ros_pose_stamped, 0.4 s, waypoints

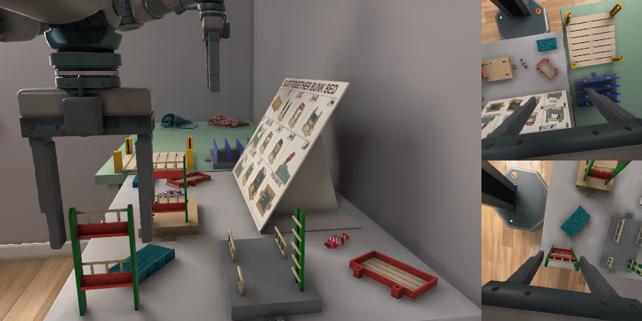R 420 -245 901, 0 0 -100, 100 2 0, 88. L 586 347 1045, 0 0 -100, 0 100 0, 128. Base. Camera 527 -668 1085, 13 96 -23, 99 -13 0
right_pose: {position: {x: 0.4204, y: -0.2447, z: 0.9013}, orientation: {x: 0.699, y: 0.715, z: 0.000, w: 0.001}}
right_gripper: {position: 0.0880}
left_pose: {position: {x: 0.5860, y: 0.3469, z: 1.0451}, orientation: {x: 0.000, y: -1.000, z: 0.000, w: 0.001}}
left_gripper: {position: 0.1280}
base: {forward: 0.0000, left: 0.0000, turn_left: 0.000}

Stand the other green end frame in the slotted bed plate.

right_pose: {position: {x: 0.4205, y: -0.2453, z: 0.9008}, orientation: {x: 0.699, y: 0.715, z: 0.001, w: 0.001}}
right_gripper: {position: 0.0810}
left_pose: {position: {x: 0.5859, y: 0.3468, z: 1.0452}, orientation: {x: 0.000, y: -1.000, z: 0.000, w: 0.002}}
base: {forward: 0.0001, left: 0.0000, turn_left: 0.000}
